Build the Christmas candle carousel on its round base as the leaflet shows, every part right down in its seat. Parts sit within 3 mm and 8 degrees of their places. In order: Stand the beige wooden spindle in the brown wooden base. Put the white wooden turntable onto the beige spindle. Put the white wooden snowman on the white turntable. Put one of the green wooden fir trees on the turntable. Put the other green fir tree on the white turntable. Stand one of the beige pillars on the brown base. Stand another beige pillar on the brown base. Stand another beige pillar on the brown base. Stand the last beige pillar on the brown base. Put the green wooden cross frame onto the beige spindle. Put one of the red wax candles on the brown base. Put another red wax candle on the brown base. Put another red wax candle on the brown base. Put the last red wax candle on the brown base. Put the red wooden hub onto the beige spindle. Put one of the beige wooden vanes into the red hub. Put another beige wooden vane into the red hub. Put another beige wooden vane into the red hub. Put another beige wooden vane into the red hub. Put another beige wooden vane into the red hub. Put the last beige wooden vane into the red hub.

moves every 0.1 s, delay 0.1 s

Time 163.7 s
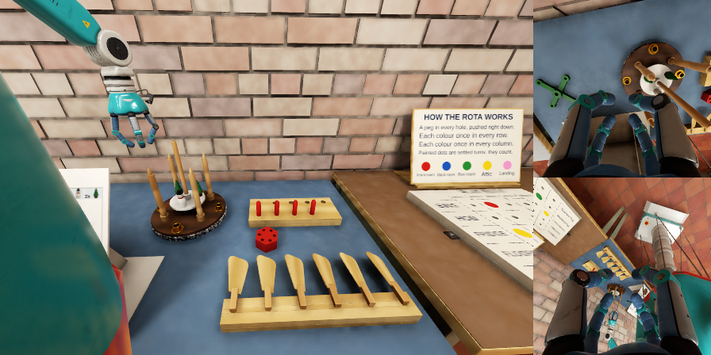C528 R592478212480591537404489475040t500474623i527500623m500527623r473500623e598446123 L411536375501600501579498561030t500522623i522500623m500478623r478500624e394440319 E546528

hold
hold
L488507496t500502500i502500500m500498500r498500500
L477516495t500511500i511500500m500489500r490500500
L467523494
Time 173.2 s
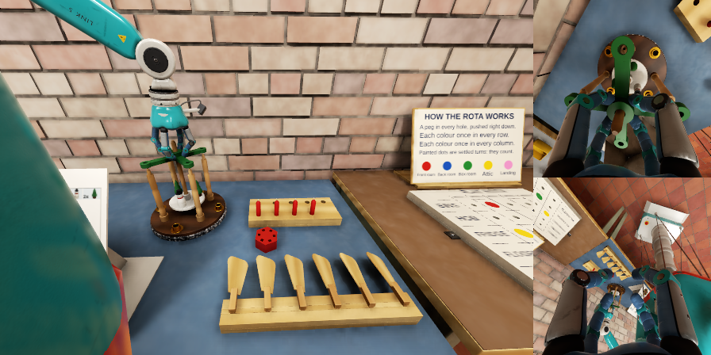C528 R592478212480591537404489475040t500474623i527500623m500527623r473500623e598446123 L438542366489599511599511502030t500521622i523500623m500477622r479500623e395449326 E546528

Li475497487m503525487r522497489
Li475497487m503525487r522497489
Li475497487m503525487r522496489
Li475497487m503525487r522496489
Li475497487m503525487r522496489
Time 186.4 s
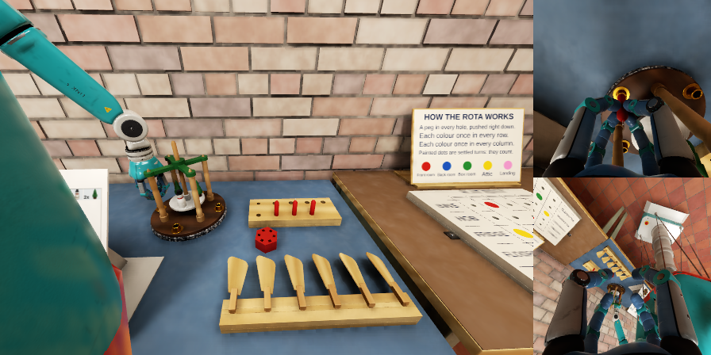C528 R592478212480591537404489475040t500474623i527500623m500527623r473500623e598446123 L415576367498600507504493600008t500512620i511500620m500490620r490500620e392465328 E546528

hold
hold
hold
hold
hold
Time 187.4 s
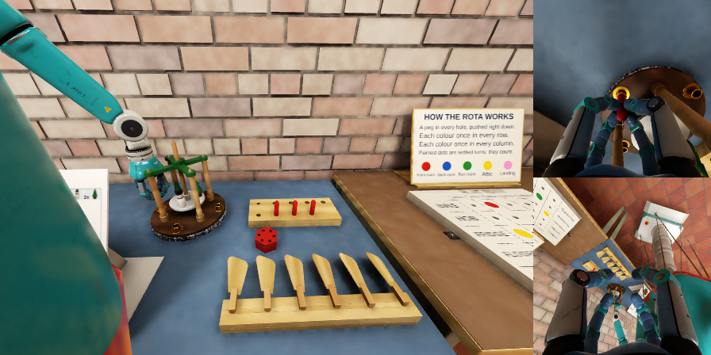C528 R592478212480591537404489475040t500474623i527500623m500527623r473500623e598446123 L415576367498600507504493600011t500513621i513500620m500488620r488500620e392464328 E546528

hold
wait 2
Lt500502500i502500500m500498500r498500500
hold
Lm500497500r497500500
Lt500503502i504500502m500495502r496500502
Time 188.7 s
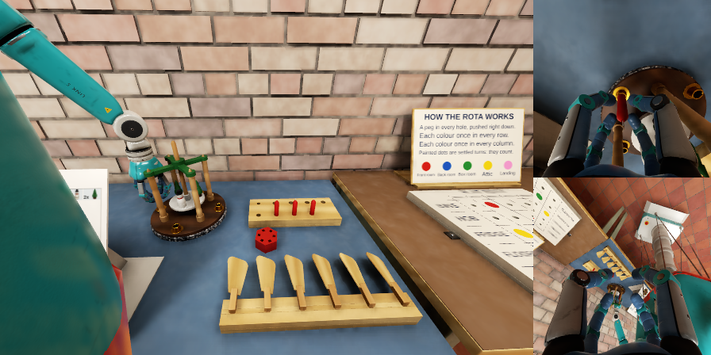C528 R592478212480591537404489475040t500474623i527500623m500527623r473500623e598446123 L415576367498600507504493600027t500520623i520500622m500480622r480500622e392465328 E546528

L500486500
L499473500
L500461500
L501453501
L503449503499502500500
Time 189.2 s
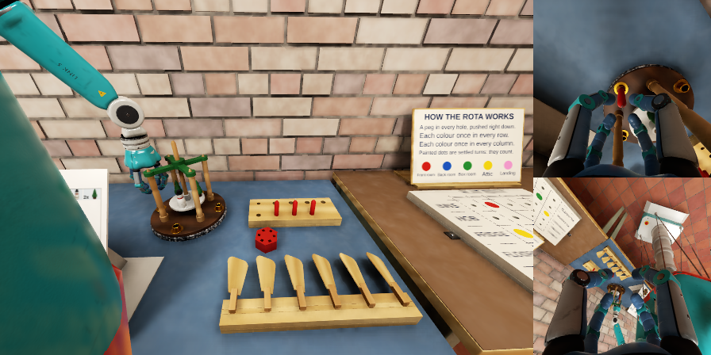C528 R592478212480591537404489475040t500474623i527500623m500527623r473500623e598446123 L415566367498600507504493600030t500522623i522500623m500479623r479500623e393455326 E546528

L506448504499504500500
L510449504499505500500
L514450504499506500500
L521453503499506500500
L529459502499506500500e500491491
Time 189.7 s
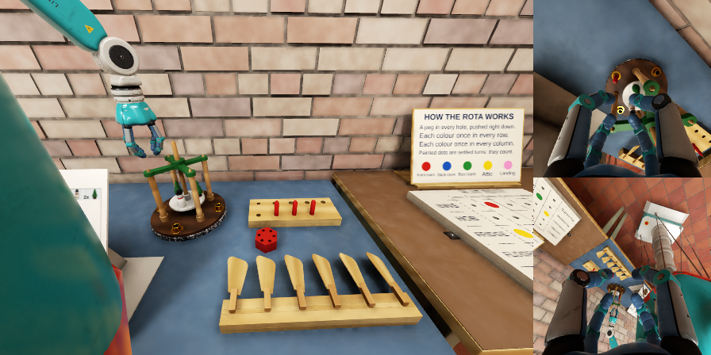C528 R592478212480591537404489475040t500474623i527500623m500527623r473500623e598446123 L419538369498600506511494599030t500522623i522500623m500479623r479500623e396436319 E546528

L538470500499507500500
L545482498499507500500
L549494497499507500500
L551504495499508500500
L550510494499508499500
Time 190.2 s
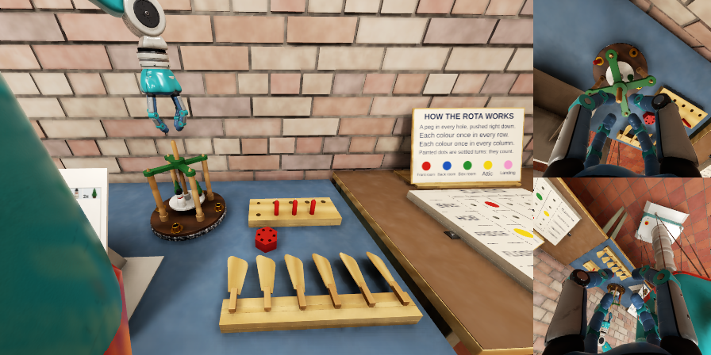C528 R592477212480591537404489475040t500474623i527500623m500527623r473500623e598446123 L441524368498600505524496597030t500522623i522500623m500479623r479500623e396439321 E546528

L549515494499508499500
L548519494499508500500
L547521494499507500500
L546524493499507500500
L544526492500507499500
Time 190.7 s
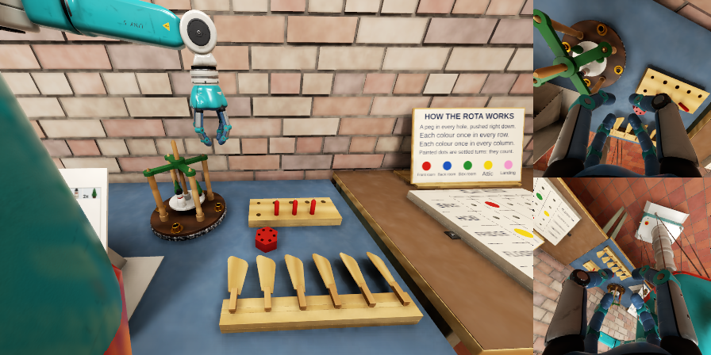C528 R592477212480591537404489475040t500474623i527500623m500527623r473500623e598446123 L468534365499600502538498593030t500522623i522500623m500479623r479500623e402473337 E546528

L542528492500507499500
L541530493500507500500
L540531494499507500500
L538533494499506499500
L536534494500506499500
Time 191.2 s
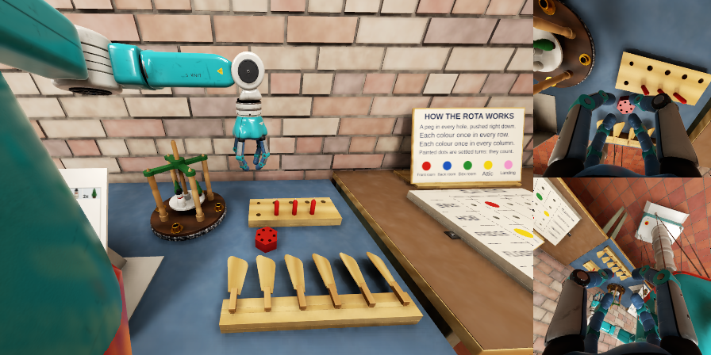C528 R592477212480591537404489475040t500474623i527500623m500527623r473500623e598446123 L492550362499600501550500587030t500522623i522500623m500479623r479500623e422494344 E546528

L533534494500505499500
L525529495500503500500
L515521497501502500500
L506511498
L501503499500500499500
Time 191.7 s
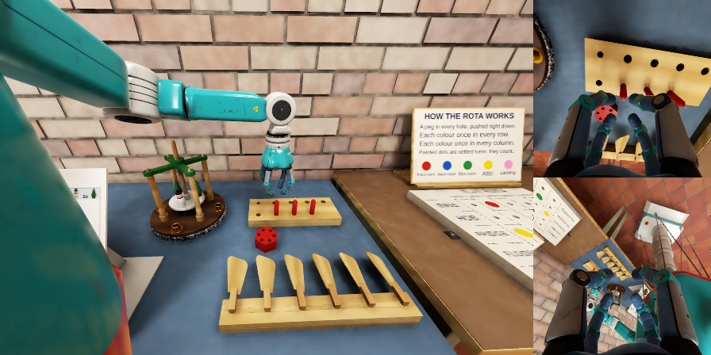C528 R592478212480591537404489475040t500474623i527500623m500527623r473500623e597446123 L507567359499600500556500583030t500522623i522500623m500479623r479500623e438506343 E546528

hold
L499499500
hold
hold
L500501499
L500510499
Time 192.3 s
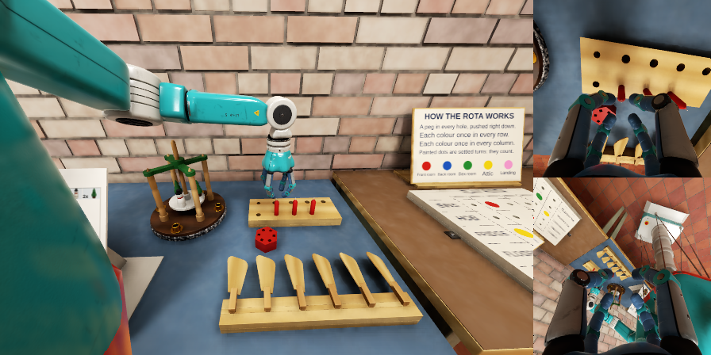C528 R592478212480591537404489475040t500474623i527500623m500527623r473500623e598446123 L507569359500600500556499583030t500522623i522500623m500479623r479500623e438507343 E546528

L499520499500501501500t500498500i498500500m500502500r502500500
L499524500t500496499i493500497m500506498r506500498
L500523500t500498500i498500500m500501500r501500500
L499514499t500495498i491500497m500508497r508500497
L499503499500500499500t500501501i502500501m500498501r498500501
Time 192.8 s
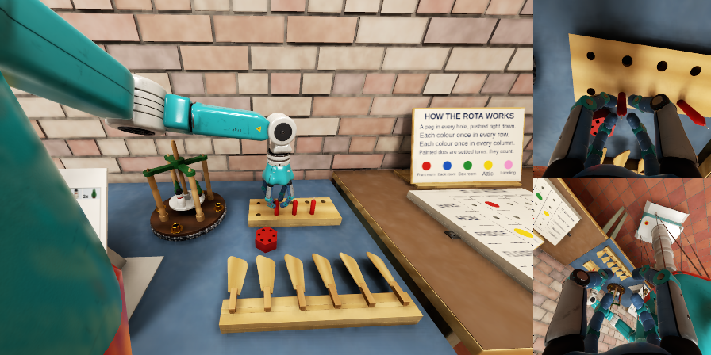C528 R592478212480591537404489475040t500474623i527500623m500527623r473500623e598446123 L507579359499600500557500582024t500519622i518500622m500482622r482500622e440511341 E546528

L499499500t500501501m500498501
Lt500499502i499500502m500500502r500500502
Lt500496501i497500501m500503501r503500501
Lt500495500i495500500m500504500r504500500
Lt500494500i494500500m500505500r505500500
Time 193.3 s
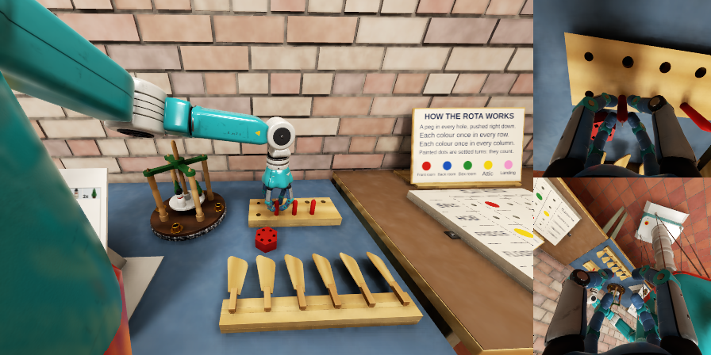C528 R592478212480591537404489475040t500474623i527500623m500527623r473500623e598446123 L507580359500600500557500582021t500517624i516500624m500483623r483500623e439512340 E546528

Lt500494500i494500500m500505500r505500500
Lt500494500i495500500m500505500r505500500
Lt500497499i497500499m500502499r502500499
Lt500493495i489500493m500511494r511500494
Lt500486491i480500487m500520487r520500487
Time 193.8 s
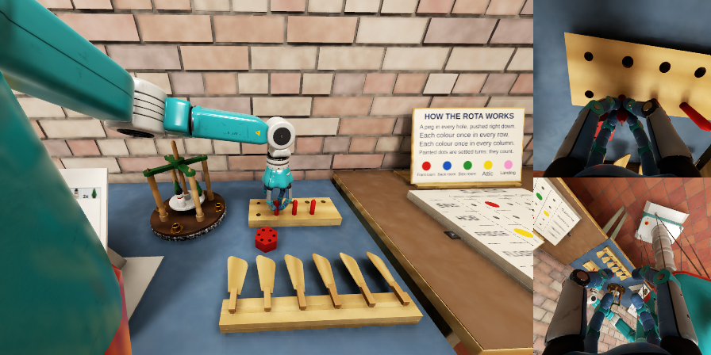C528 R592478212480591537404489475040t500474623i527500623m500527623r473500623e598446123 L507580359500600500557500582011t500511624i511500624m500487624r487500624e439511340 E546528

Lt500482488i475500482m500526482r526500482
Lt500483489m500525483r525500483
hold
Lt500484490i477500484
hold
hold
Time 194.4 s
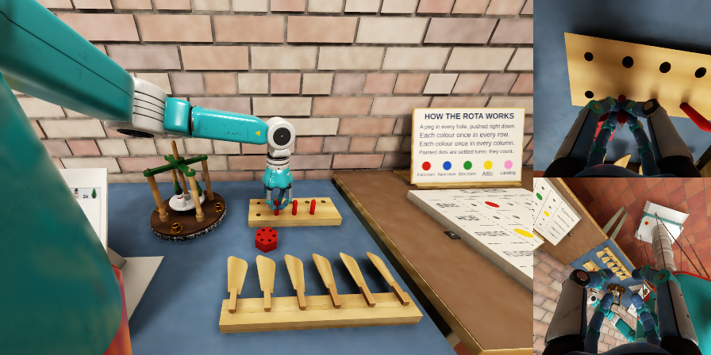C528 R592478212480591537404489475040t500474623i527500623m500527623r473500623e598446123 L507580359500600500557500582008t500509622i509500622m500488623r488500623e439512340 E546528

L500487499
L499475500
L496472503
L490473506
L481469513500499501500
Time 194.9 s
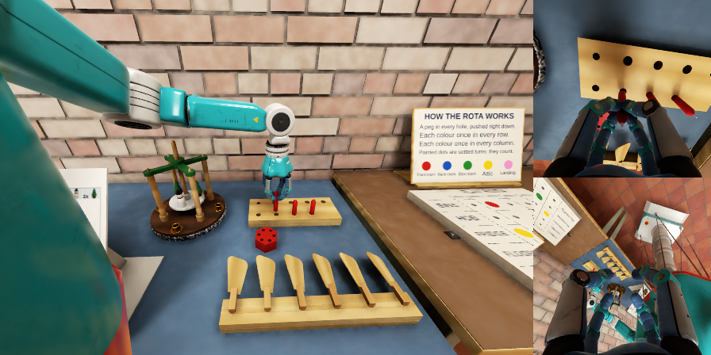C528 R592478212480591537404489475040t500474623i527500623m500527623r473500623e598446123 L506571360500600500557500582008t500509622i509500622m500488623r488500623e438508342 E546528

L474465519
L469465523500496500500
L465468524500494500500
L462471525499493500500
L461474526499491500500
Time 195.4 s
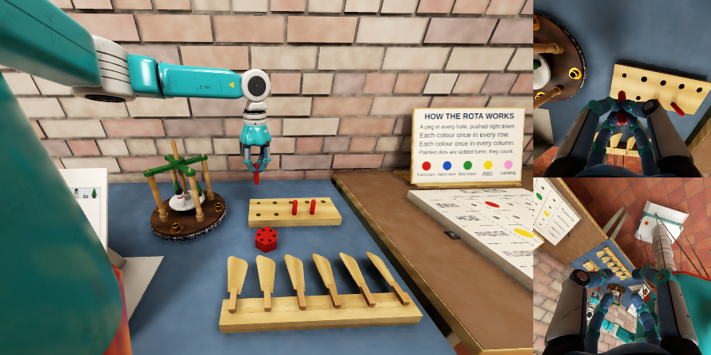C528 R592478212480591537404489475040t500474623i527500623m500527623r473500623e598446123 L490553372500600501551500586008t500509622i509500622m500488623r488500623e425496344 E546528

L460478527500490500500
L458481527500490501500
L455485525500490501500
L454488524500490500500
L452495520500490500500
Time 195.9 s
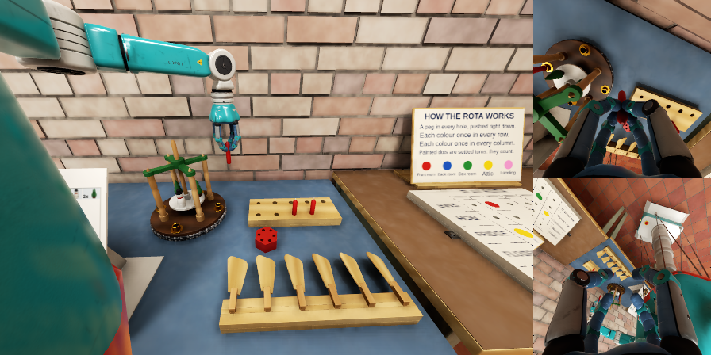C528 R592478212480591537404489475040t500474623i527500623m500527623r473500623e598446123 L467543386499600500534500594008t500509622i509500622m500488623r488500623e412484342 E546528

L451503516500490500500
L453515509500491501500
L458526502501492501500i477499485m499525483r525499483
L469538497501492500500i477499485m499525483r525499483
L479544496500493500500i477499485m499525483r525499483
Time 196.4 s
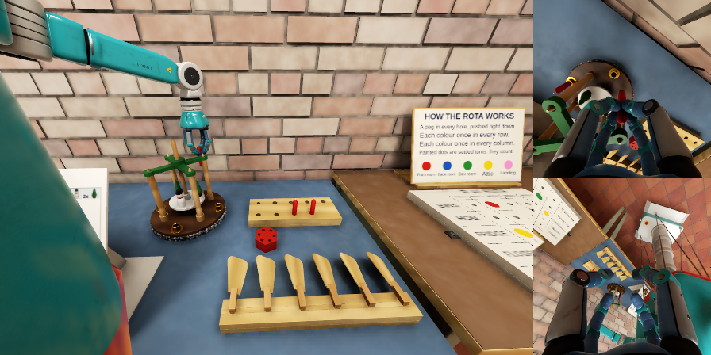C528 R592477212480591537404489475040t500474623i527500623m500527623r473500623e598446123 L442551392499600500517500598008t500509622i509500622m500488623r488500623e401479337 E546528

L489543496i477499484m499525483r525499483
L495535498500499500500i477499484m499525483r525499483
L499520499i477499484m499525483r525499483
L500506499i477499484m499525483r525499483
Li477498485m499525483r525499483
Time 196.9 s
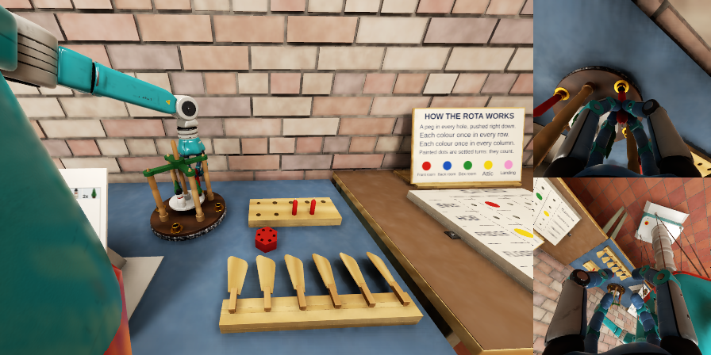C528 R592477212480591537404489475040t500474623i527500623m500527623r473500623e598446123 L438569390499600500513500599008t500509622i509500622m500488623r488500623e401489335 E546528

L499499500i477498485m499525483r525498483
Li477498485m499525483r525498483
Li477498485m499525483r525498483
Li477498485m499525483r525498483
Li477498485m499525483r525498483
Li477498485m499525483r525498483
L499501500500500499500i477498485m499525483r525498483
L497503500500500498500i477498485m498525483r525498483
L498503500500500498500t500485490i477498484m498525482r525498482
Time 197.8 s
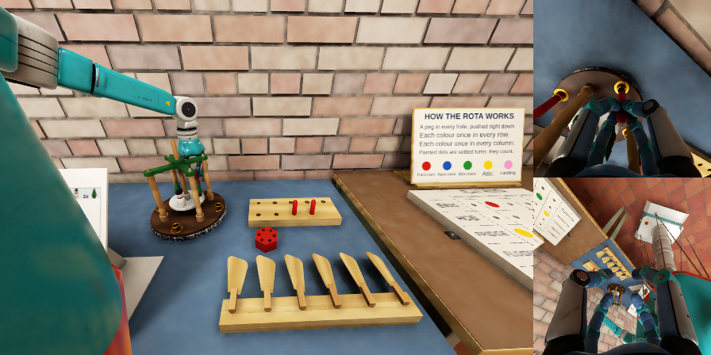C528 R592478212480591537404489475040t500474623i527500623m500527623r473500623e598446123 L438570391500600500513500599008t500509622i509500623m500488623r488500623e401489335 E546528

L499502500i477498484m498525482r525498482
L500503500i477498485m498525483r525498483
L500504500i477498484m498525483r525498483
L500505500i477498485m498525483r525498483
L500505499i477498485m498525483r525498483
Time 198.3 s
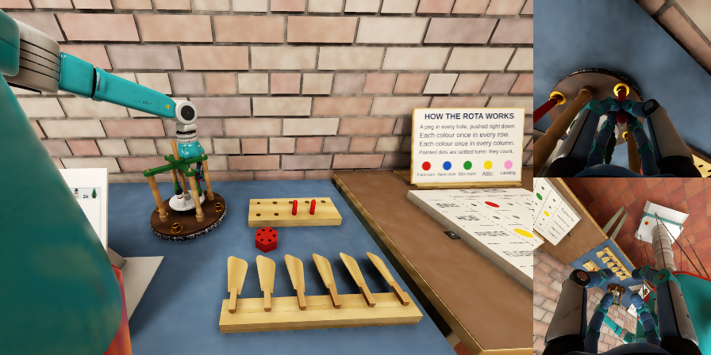C528 R592478212480591537404489475040t500474623i527500623m500527623r473500623e598446123 L437573391501600500513500599007t500509622i509500623m500488622r488500622e401490335 E546528

L500504499i477498485m498525483r525498483
L500504500i477498484m498525483r525498483
L500505500i477498484m498525483r525498483
L500503500i477498484m498525483r525498483
L500501500t499485491i477498485m498525483r525498483
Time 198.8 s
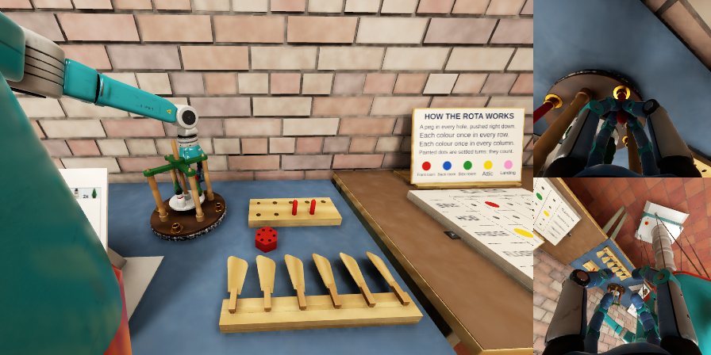C528 R592477212480591537404489475040t500474623i527500623m500527623r473500623e598446123 L437576391501600500513500599007t500509622i509500623m500488622r488500622e402493335 E546528

Lt499485491i477498485m498525483r525498483
Lt499485491i477498484m498525483r525498483
Lt499485491i477497485m498525483r525498483
Lt500492496i488499493m499514493r514499493
Lt500500499i499500500m500501500r501500500
Lt500501500i501500500m500499500r499500500
Lt500503500i502500500m500498500r498500500
Lt500503499i503500499m500497499r497500499
Lt500507500i508500500m500493500r493500500
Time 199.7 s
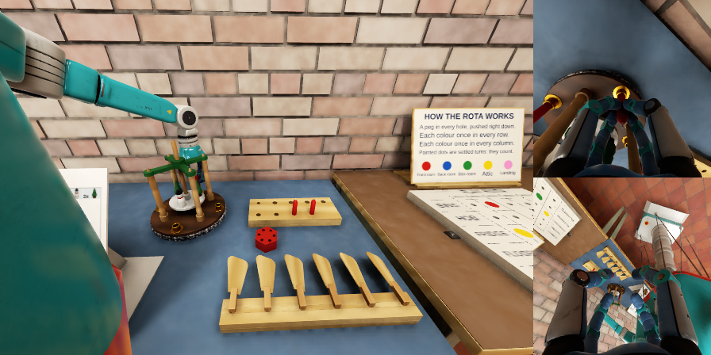C528 R592478212480591537404489475040t500474623i527500623m500527623r473500623e598446123 L438576391501600500513500599012t500512623i511500623m500486623r486500623e402493335 E546528

L499499499t500507500i508500500m500493500
Lt500505501m500496501r496500501
Lr499500500
hold
hold
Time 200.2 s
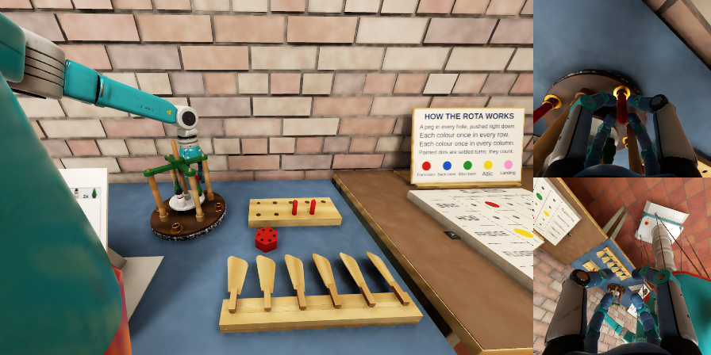C528 R592477212480591537404489475040t500474623i527500623m500527623r473500623e598446123 L437576391501600500513500599026t500519623i520500623m500480623r480500623e402493335 E546528

hold
L500487500
L500474501500499500500
L501464505500497500500
L505458511499494500500t500502500i502500500m500498500r498500500
L513455516499492500500
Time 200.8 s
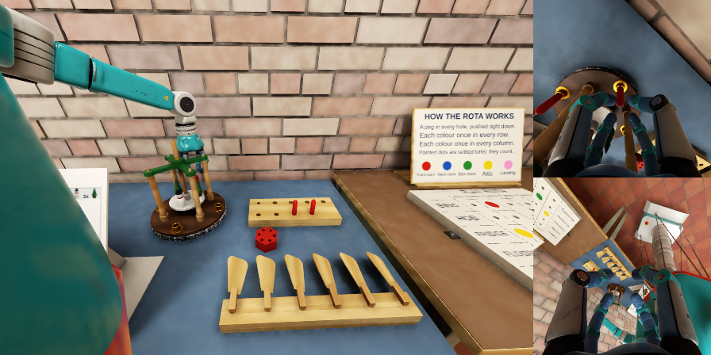C528 R592477212480591537404489475040t500474623i527500623m500527623r473500623e598446123 L438564393501600500509500600026t500519623i520500623m500480623r480500623e401487335 E546528

L521457516500491500500t500502500
L531465511500491501500
L540474504500490501500
L546483496500489500500
L549491489500489500500
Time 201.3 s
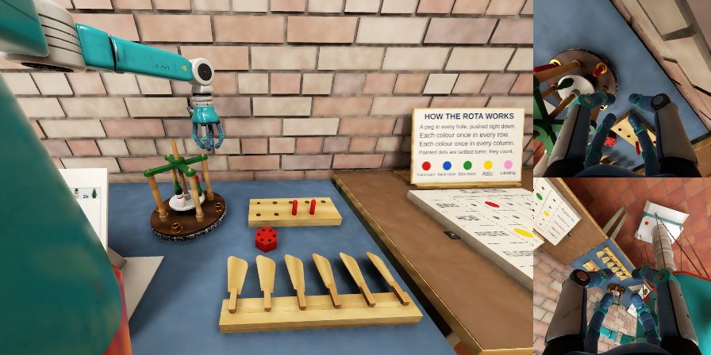C528 R592478212480591537404489475040t500474623i527500623m500527623r473500623e598446123 L454546398501600500491500600030t500522623i522500623m500478624r479500623e409483341 E546528

L549497484500488500500
L547501482500488500500
L546504480500488500500
L546506478500487500500
L545508476500487500500
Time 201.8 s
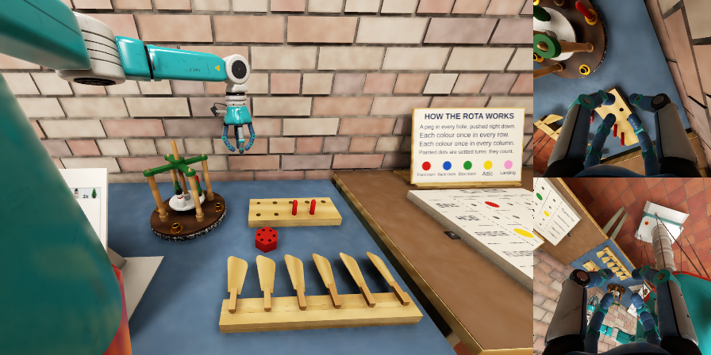C528 R592477212480591537404489475040t500474623i527500623m500527623r473500623e598446123 L481546389501600500468500595030t500522623i522500623m500478624r479500623e422489345 E546528

L543510475500488500500
L542513474500489500500
L540515473500489500500
L538517472500489500500
L536520471500490500500
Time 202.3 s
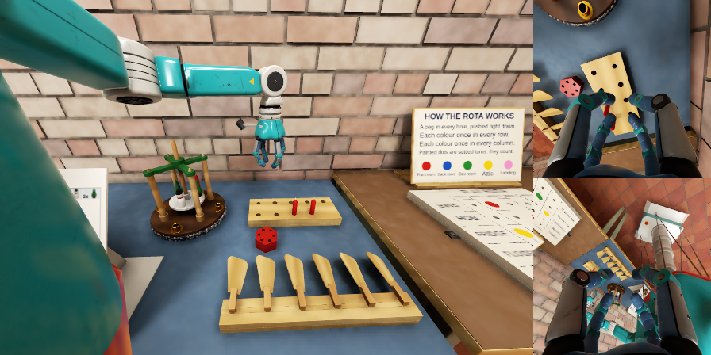C528 R592478212480591537404489475040t500474623i527500623m500527623r473500623e598446123 L504554375500600500448500585030t500522623i522500623m500478624r479500623e437497346 E546528

L534522470500491500500
L530523471500492500500
L522521478500494500500
L513517485500496500500
L505510492
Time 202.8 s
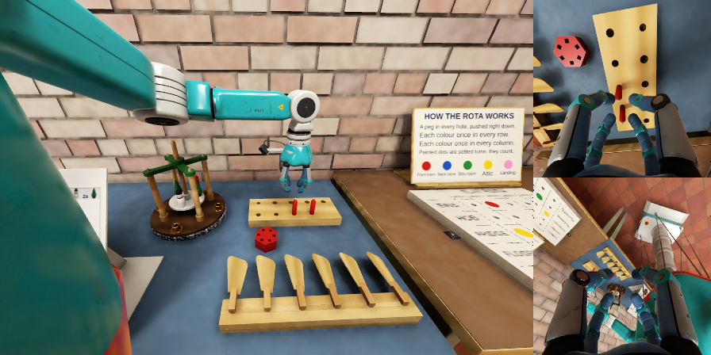C528 R592478212480591537404489475040t500474623i527500623m500527623r473500623e597446123 L520566361500600500436500577030t500522623i522500623m500478624r479500623e450506343 E546528

hold
L500500500
hold
hold
hold
L500509499
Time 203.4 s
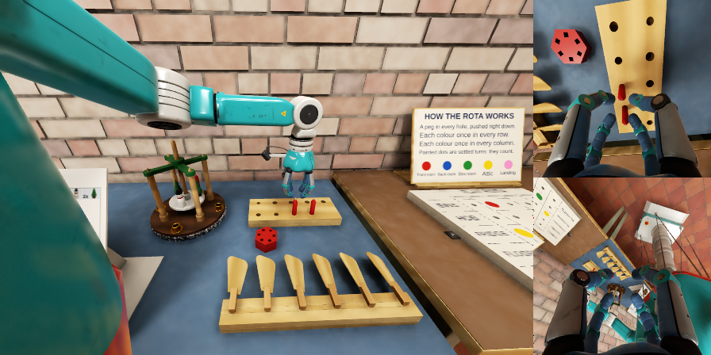C528 R592478212480591537404489475040t500474623i527500623m500527623r473500623e598446123 L521569360500600500435500576030t500522623i522500623m500478624r479500623e452508342 E546528

L500521500501500499500t500499500m500501500
L500526500t500495498i493500498m500508497r507500498
L500523500t500498500i498500500m500502500r502500500
L500514499t500494498i491500497m500509497r509500497
Lt500501501i501500501m500498501r498500501
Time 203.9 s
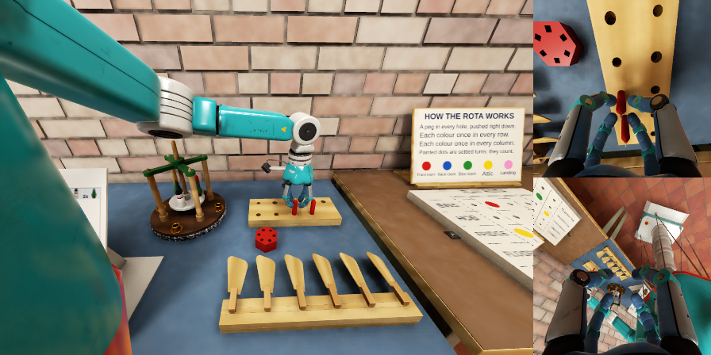C528 R592478212480591537404489475040t500474623i527500623m500527623r473500623e598446123 L522579360500600500435500576023t500519622i518500622m500482622r482500622e453512339 E546528

hold
Lt500498501i500500501m500501501r501500501
Li497500501m500504501r503500501
Lt500495500i496500500r504500500
Lt500495500i496500500m500505500r505500500
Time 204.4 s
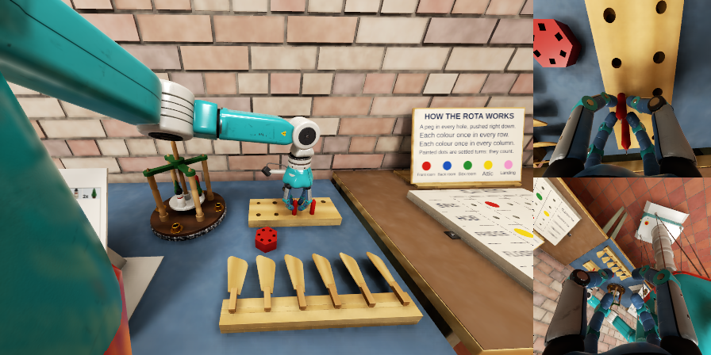C528 R592478212480591537404489475040t500474623i527500623m500527623r473500623e598446123 L522580360500600501435500576019t500516623i517500623m500484623r483500623e454513339 E546528

Lt500495500i495500500m500506500r505500500
Lt500495500i495500500m500506500r505500500
Lt500500499i499500500m500501499r505500500
Lt500498499i498500499m500504498r502500499
Lt500491496i488500494m500514493r511500494
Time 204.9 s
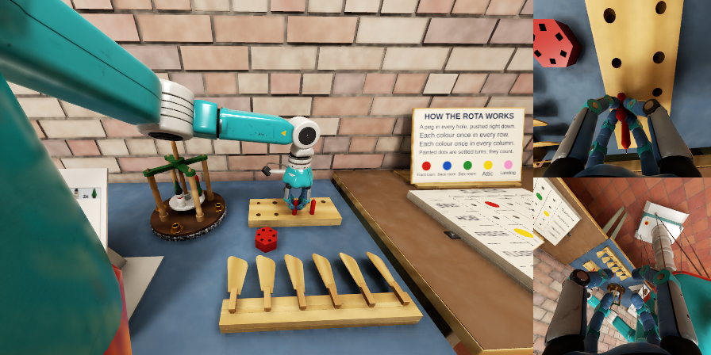C528 R592478212480591537404489475040t500474623i527500623m500527623r473500623e598446123 L522580360500600501435500576011t500512624i514500624m500487624r489500624e454513339 E546528

Lt500485492i478500487m500522487r519500487
Lt500481488i473500482m500527481r525500483
Lr524500483
Lr523500484
hold
Lt500483489
L499496499
